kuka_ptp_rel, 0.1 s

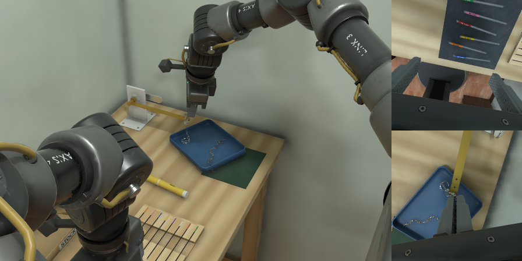R joints -64 134 23 70 -39 16 91, 610 -608 102, 25 -16 -96, 44 -86 26, 3. L joints 117 -10 -117 96 -55 23 -163, 455 -47 153, 0 0 -100, 0 -100 0, 110. Torso joints 703. Camera 162 268 760, 36 -72 -59, -90 -45 0

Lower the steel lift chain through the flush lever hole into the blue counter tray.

R: GRIP(3.6)
